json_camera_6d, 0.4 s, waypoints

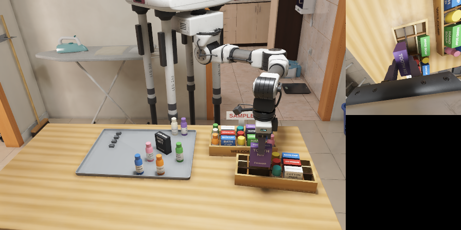R 301 112 988, 9 87 48, 23 -49 84, 28. Base. Camera 759, -7 -87 -49
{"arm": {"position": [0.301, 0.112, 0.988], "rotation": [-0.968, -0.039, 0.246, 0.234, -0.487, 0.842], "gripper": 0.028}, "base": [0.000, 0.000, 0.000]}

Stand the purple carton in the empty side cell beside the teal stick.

{"arm": {"position": [0.306, 0.156, 1.011], "rotation": [-0.968, -0.038, 0.247, 0.233, -0.487, 0.842], "gripper": 0.020}, "base": [0.000, 0.000, 0.000]}
